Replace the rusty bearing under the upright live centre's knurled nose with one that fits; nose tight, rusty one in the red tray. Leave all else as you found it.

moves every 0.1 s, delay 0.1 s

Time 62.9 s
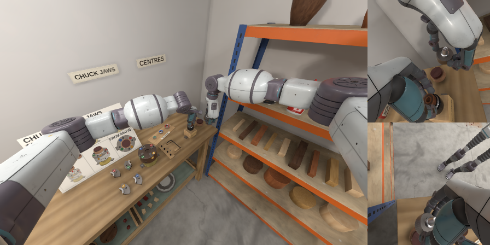C540 R542628417486582556508557418041t521526653i533588654m509588655e610544324 L512634406500600500467500405025t522464653i534420655m509418655e401580325 E502540

L500493499t501488497i499507498m500511496
L500493498t501487496i499508498
L500494498t501486496m499511496
L500497499t501484495
L500496501t501483495
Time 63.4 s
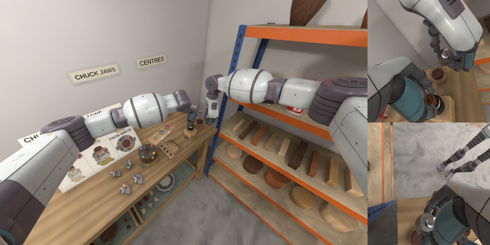C540 R542628418486582556508557418041t521526653i533588654m509588655e610544324 L512632406500600500467500405023t522464653i534421654m509420655e401579326 E502540

L501491501t501482495i499508498
L500485500t501481495m500510496
L500485499t501481494i498509497m500511495
hold
L500498499t501479493i498510497m499512495
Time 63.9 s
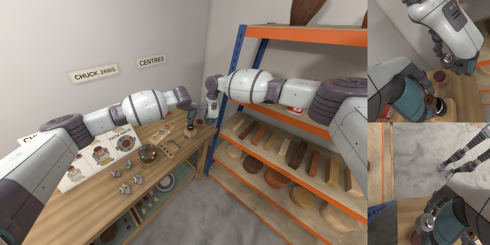C540 R542628417486582556508557418041t521526653i533588654m509588655e610544324 L512627406500600500467500405023t522464653i534421654m509420654e400577326 E502540

L500500500t501477493
Li499510497
L496499504502499500500t502476492i499511496m500512495e497497500
L490499509505496499500t502475492m500513495e493499497
L482498516509493499500t502474492i498511497e488502494
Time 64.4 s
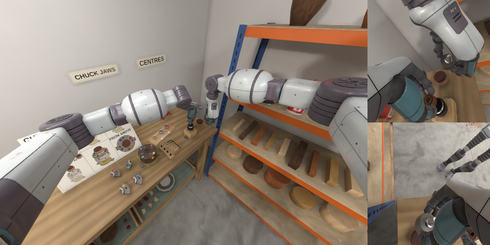C540 R542628417486582556508557418041t521526653i533588654m509588655e609544324 L511626406500600501468501405022t522464653i534422654m509421654e400576326 E502540

L475497522513490498500t502473491i498512497e485506491
Rt501523495 L471498526516489498500
L470499527517488498500t502472490i498513496m499515494
L471501527516488498500
L470502527516488498500
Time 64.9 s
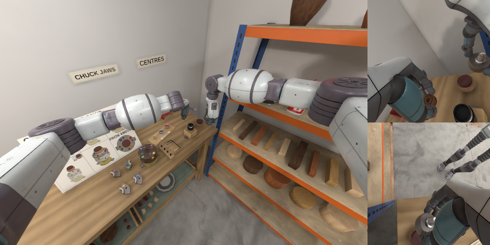C540 R542628417486582556508557418041t521526653i533588654m509588655e610544324 L499625418502597523484523404022t522463653i534422654m509420654e394580322 E502540

L471504527517488498500e495516491
L471506527517488498500t502474491m499514494e498517492
L471507528513488499500t502475491i498512496e502514495
L470509530507489500500e505509499
L470509533502491500500e508502503
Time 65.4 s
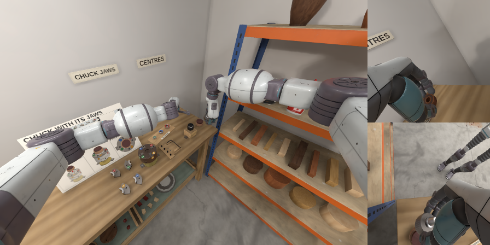C540 R542628417486582556508557418041t521526653i533588654m509588655e610544324 L484627433497588547505547412022t522463652i534422654m508420654e391587318 E502540

L469512534499491500500e509500504
L469513533499491500500e511501506
L469515532499491500500e513502506
L469516532499492500500e514502507
L470515532499492499500e517501508
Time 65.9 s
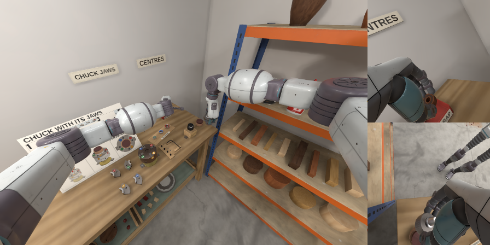C540 R542628417486582556508557418041t521526653i533588654m509588655e610545324 L467634450490588546519547414022t522463652i534422654m508420654e396588320 E502540

L474516527499492500500e517501507
L480513521499494500500
L488506513500496500500
L495502506
hold
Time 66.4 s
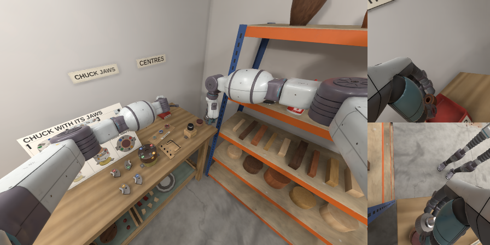C540 R542628417486582556508557418041t521526653i533588654m509588655e610544324 L455640462486589543530545416022t522463652i534422654m508420654e403589323 E502540

hold
hold
L498505504496500499500
L497511508492500497500
L496515511489499496500
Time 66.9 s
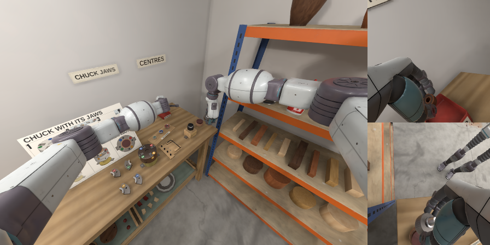C540 R542628417486582556508557418041t521526653i533588654m509588655e610544324 L455641463486590541530544415022t522463652i534422654m508420654e405589324 E502540

L497518510488499496500
L498518507489500496500
L499516504490500496500
L499513502492499497500
L500510501493499498500
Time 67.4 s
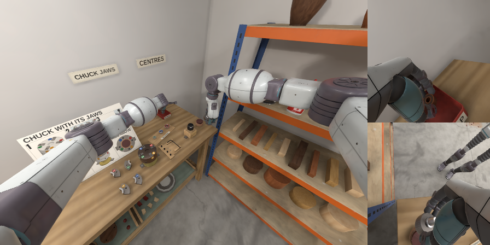C540 R542628417486582556508557418041t521526653i533588654m509588655e610544324 L454651467492597523533524409022t522463652i534422654m508420654e414587328 E502540

L499507500496500499500t501474492i497512496
hold
hold
hold
Lt501480494i499509497m500510496
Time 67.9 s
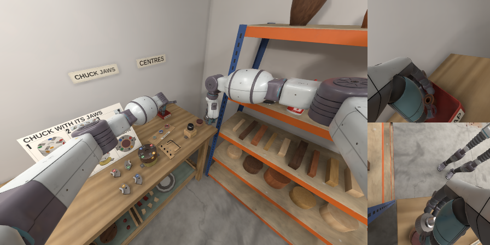C540 R542628417486582556508557418041t521526653i533588654m509588655e610544324 L454654467494598516534517408022t521464653i533422654m508421654e418587329 E502540

Lt500493498i500503499m500504499
L500499500t500501500i500499500m500499500
hold
Li500499500
Lt500500499i500499500m500499500
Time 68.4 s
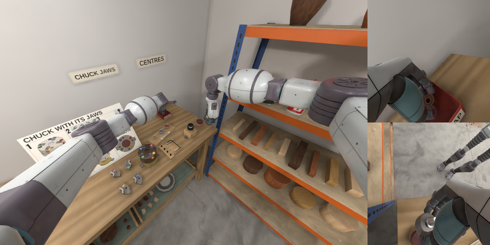C540 R542628417486582556508557418041t521526653i533588654m509588655e610544324 L454654467494598517534518408026t521466653i533420655m508419655e418587329 E502540

Lt500502500i500497500m500497500
Lt500507500i500492500m500493500
Lt500510501i500490500m500490500
Lt500507500m501493500
Lm501495500
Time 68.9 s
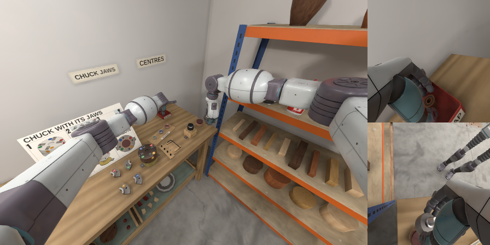C540 R542628417486582556508557418041t521526653i533588654m509588655e610544324 L454654467494598517534518408040t521472653i533412655m508412654e418587329 E502540

hold
hold
hold
Rt500523495i499488498 L500499500
L500498500
L500495500
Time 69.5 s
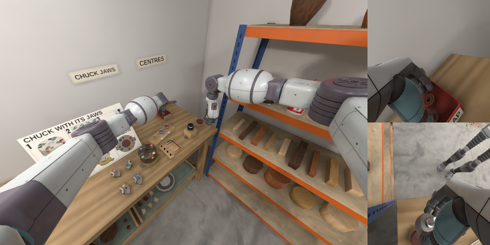C540 R542628417486582556508557418041t520526653i534588654m509588655e610544324 L454653467494598517534518408047t521475653i533409655m509408654e418587329 E502540

L500486500m500501500e495491502
Rt502521495i498489497m500490497 L500476499
Rt502520496 L501467496
Rt502519496i498490498 L500467490
Rt503520496 L501474476498502499500
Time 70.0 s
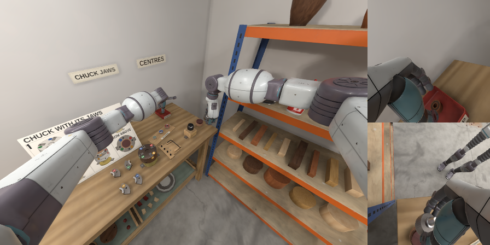C540 R542628417486582556508557418041t519526653i534588654m509588655e610544324 L454643466494598517534518408047t521476653i533409655m509408654e414583330 E502540

L501483461496504499500e460497486
L501493451495504499500e456501482
L501495449495504498500e459502480
L502501448494504498500e463504479
L502501450495504499500e467503480
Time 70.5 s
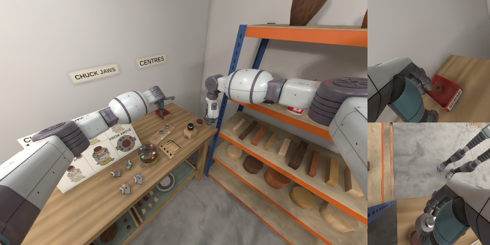C540 R542628417486582556508557418041t520526653i534588655m509588655e610545324 L455637445497599512529512405047t521476653i533409655m509408654e395582322 E502540

L503504452495504499500e471503481
L503507455495504499500e475504482
L502508457495504499500e477503483
L502508458495504499500e479503483
L501509458495503499500e480503483
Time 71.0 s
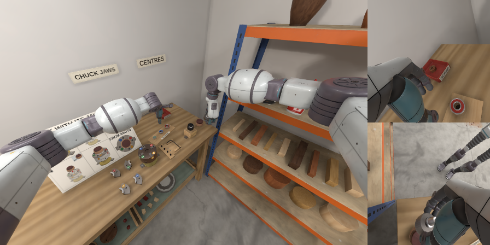C540 R542628417486582556508557418041t520526653i534588655m509588655e610544324 L456639421498600506522506403047t521476653i533409655m509408654e380584312 E502540

L502509459496503499500e481503483
L502508466496503499500e485502486
L501506476
L501503488498501499500
hold
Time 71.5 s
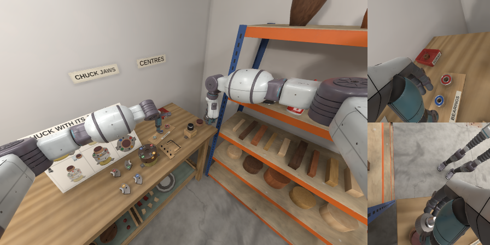C540 R542627417486582556508557418041t520526653i534588655m509588655e610544324 L457642405500600501518501402047t521476653i533409655m509408654e372585305 E502540

hold
hold
L503505505
L505512510
L505516511
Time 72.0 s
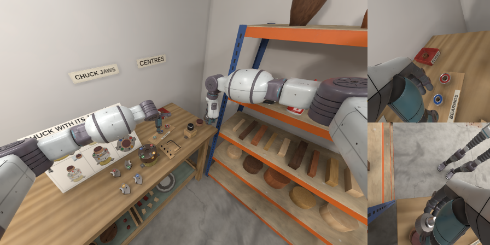C540 R542628417486582556508557418041t520526653i534588655m509588655e610544324 L458644405501600500518500402047t521476653i533409655m509408654e372586305 E502540

L503516509
L502515504
L501514501
L500512499
L499511500
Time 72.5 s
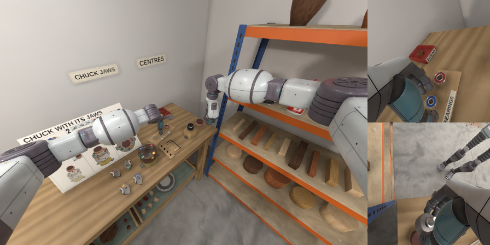C540 R542628417486582556508557418041t520526653i534588655m509588655e610544324 L459652408501600500518500402047t521476653i533409655m509408654e376590306 E502540

L500508500
Le500498501
hold
hold
hold
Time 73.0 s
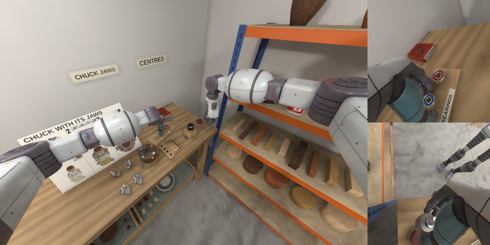C540 R542628417486582556508557418041t520526653i534588655m509588655e610544324 L459654408500600500518500402047t521476653i533409655m509408654e376590306 E502540

hold
Lt500497500i500503500m500503500
Lt500494500i500507500m500507500
Lt500491500i500510500m500510500
Lt500490500i500511500m500511500
Lt500492501i500505500m500505500
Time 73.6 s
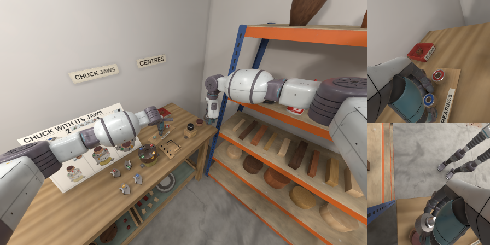C540 R542628417486582556508557418041t520526653i534588655m509588655e610544324 L459654408500600500518500402031t521468653i533417655m509417654e376590306 E502540

Lt500503501i500501500m500501500
Lt502489497i499506498m499506497
Lt503474491i498513496m499513495
L500498500t503469489i498515495m499514494
L500494500t502473490
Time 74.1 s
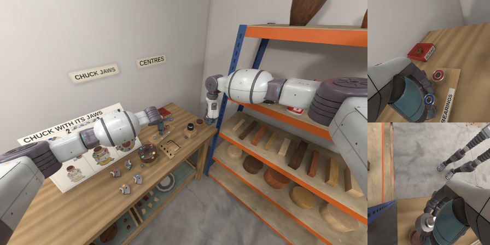C540 R542628417486582556508557418041t520526653i534588655m509588655e610544324 L459654408500600500518500402023t522464653i533421654m509421654e376590306 E502540

Rt503519496i498489497m500491497 L500489500t502473491i498517495m499515495
L500483500t502474491i498516495
L500479500t502475492m500514495
Rt502521495i499488497m500490497 L499479500t502477493i498513496m500512495
Rt502523495 L500485499t501479494i498512497m500510496
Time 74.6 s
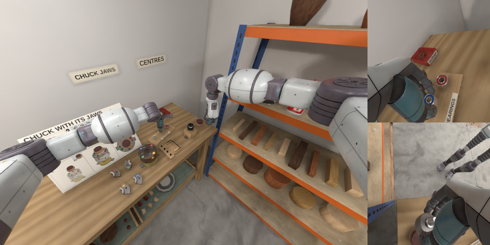C540 R542628417486582556508557418041t521526653i533588654m509588655e610544324 L459647408501600500518500402022t522464653i534422654m509422654e375588306 E502540

Lt501481494i498511497
Ri498487497 Lt501483495i498510497m500509497
Lt501484496i498509497m500508497
Ri498488497 Lt500485496i498508497m500507497
L505496500500502500500t500486496i498508498
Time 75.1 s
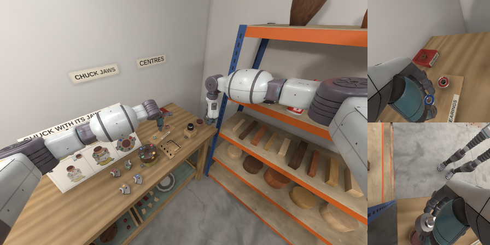C540 R542628417486582556508557418041t521526653i534588654m509588655e610544324 L459644408501600500518500402023t521465653i534422655m509422655e375587306 E502540

L515491499500505500500
L528484499500508500500t501484496e510493512
L539479499500511500500t501482495i499509497m499508497e515491516
L546475499500513500500e519491518
L547473498500514500500e521491519
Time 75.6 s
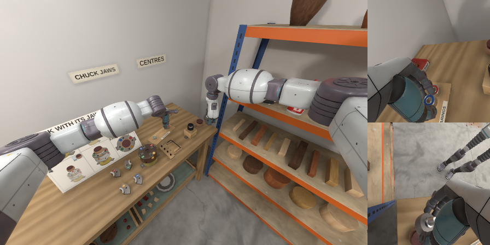C540 R542628417486582556508557418041t521526653i534588654m509588655e610544324 L471637408500600500505500400023t521465653i534422655m509422654e379585311 E502540

L548475498500514500500e523492519
L548478498500514500500e524493519
L548484498500514499500t502481495i498509497e525494517
L546491498500512499500
L543499498500511500500
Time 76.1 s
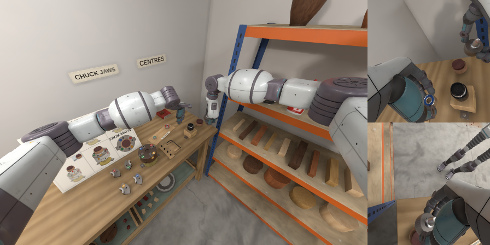C540 R542628417486582556508557418041t521526653i534588654m509588655e610544324 L496627407500600500480500402023t521465653i534422654m508422654e391581320 E502540

L540504498500510500500m500509497
L531509499500508499500
L518511499500505499500
L506513499
L501510499e500502499
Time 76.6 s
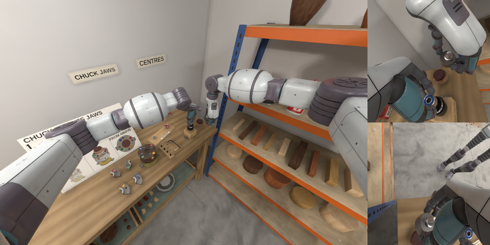C540 R542628417486582556508557418041t521526653i534588654m509588655e609544324 L511630406500600499467499406023t521465653i534422654m509422655e402583325 E502540

L500508500
L500506500
L500506500
hold
hold
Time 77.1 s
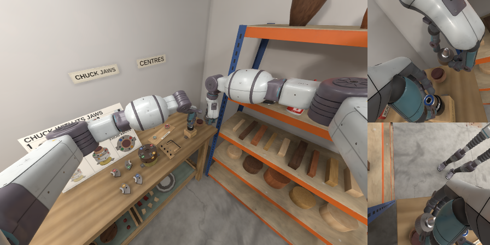C540 R542628418486582556508557418041t521526653i534588654m509588655e609545324 L512633407500600500467500406023t521465653i534422654m509422654e402584325 E502540

L500503500500500500500
hold
Lt501491498i499505499m500504499
Lt501500500i500500501m500501500
Lt500501500i500499500m500499500
hold
Lt500500499i500499499m500498500
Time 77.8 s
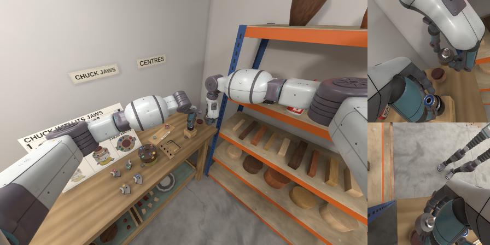C540 R542628417486582556508557418041t521526653i534588654m509588655e609545324 L512634407500600500467500406026t521468653i534421655m509422654e402584325 E502540

Li500499500m500497501
Lt500504500i500494500m500493501
Lt500505500i500493500m500490501
Lt500504501
Lt501500500m500498500
L500493500t501498500
L500485499
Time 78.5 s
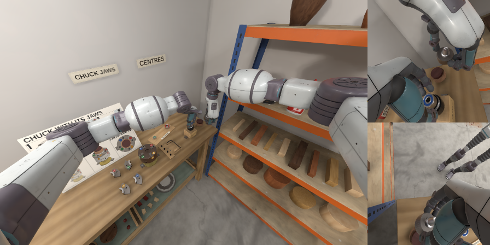C540 R542628417486582556508557418041t521526653i534588654m509588655e610544324 L512634407500600500467500406039t521472653i534414654m509412654e402585324 E502540

L501480504
L505485511
L508494517
L509500518
L505504514
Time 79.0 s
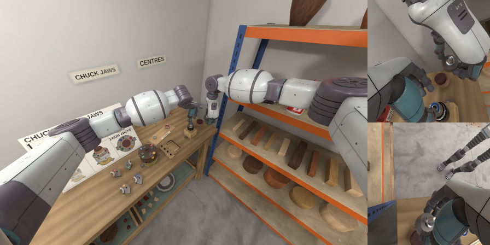C540 R542628418486582556508557418041t521526653i534588654m509588655e610544324 L513628411501600500467500406037t521470653i534414654m508413654e405582327 E502540

L502506506
Rt501523494 L500508501
L499507499e499501500
L500507500
L500509500
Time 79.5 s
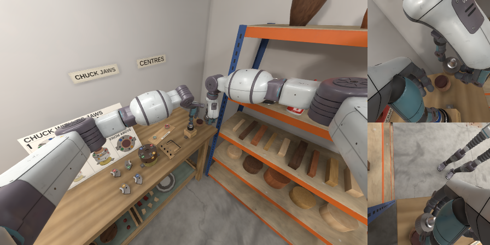C540 R542627418486582556508557418041t521526653i534588654m509588655e610544324 L515630414501600500467500406036t522470653i534413654m508413654e408582328 E502540

Lt499501501
L499507500t499501501
hold
hold
hold
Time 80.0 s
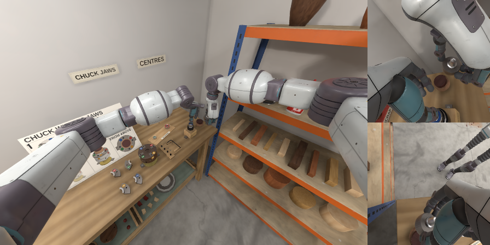C540 R542628417486582556508557418041t521526653i534588654m509588655e610545325 L515631414501600499467499406036t522469653i534413654m508413654e408582328 E502540

Lt499502501
L499504500
L498493500
R498498500499500500500 L495482500502500500500
R491495498495500499500 L488471499504500499500
R483492495491500498500 L476470496507500498500t500500499e471489491
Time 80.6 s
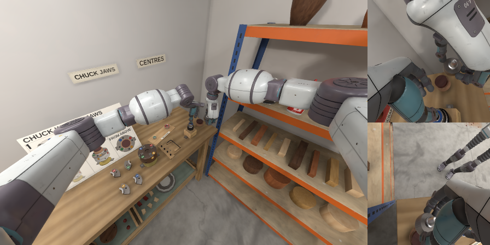C540 R542628417486582556508557418041t521526653i534588654m509588655e609544324 L515629414500600499467499406037t521471654i534413654m508413654e407581328 E502540

R474491493486500496500 L460477494510500496500e454495480
R469490492483500495500 L446483494512500495500e443501470
R465489492482500495500 L441488493513500495500e440504463
R466490492482500496500 L441489493514500495500e441504460
R467491492482500496500 L443488493514500494500e444503457
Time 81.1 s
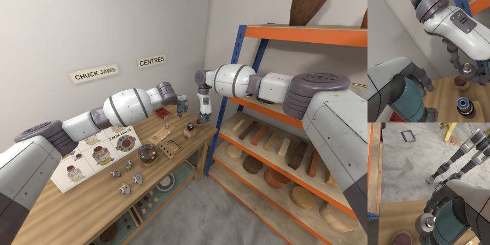C540 R530624413492594534510535407041t521526653i534588654m509588655e591544332 L494616412506598518468519407037t521471653i534413654m508413654e385579317 E502540

R470493492482500495500 L444489492514500495500e448502454
R472494493483500495500 L444488493514500495500e452500452
R475497494485500496500 L443488493514500495500e456499451
R482506494490500497500 L444491493513500495500e460499451
R489511496495500498500 L451492494512500495500e467498456
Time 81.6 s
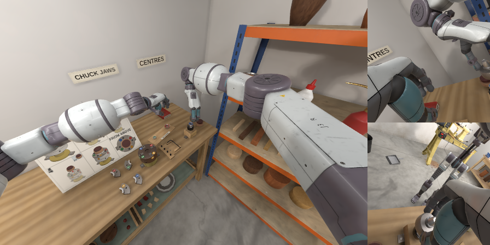C540 R515620408498600504512504401041t520526653i534588654m509588655e561548338 L466609410515590542471544415037t521471653i534413654m508413654e359580294 E502540

R497514499 L465493497509500496500
R500516500 L480496498506500498500
R501515500 L491499500t500499500
R501512500t503524495i498487497m500489497
R500509500
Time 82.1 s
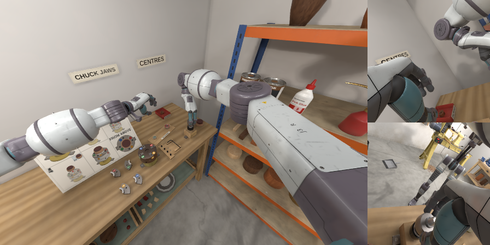C540 R512627407500600500512500401041t520526653i534588654m509588655e553554338 L449605408519582554473557423037t521471653i534413654m508413654e348579279 E502540

R500508500
R500508500
R500508500t502523495i498488497m500490497
hold
hold
